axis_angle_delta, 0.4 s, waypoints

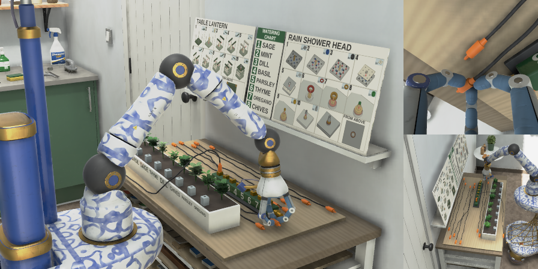R 517 -168 888, 4 -16 -99, 97 23 1, 11, tips 0 -17 132, 10 7 131, -8 6 132. Base. Camera -409 -1239 1623, 50 81 -31, 85 -53 0

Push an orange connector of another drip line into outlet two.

position: 0.0 0.7 0.8; rotation: 0.95 0.22 0.23 2.2; gripper: 0.0; thumb: 0.0 0.9 -0.5; index: -0.8 -0.6 -0.6; middle: 0.9 -0.7 -0.7
base: 0.0 0.0 0.0
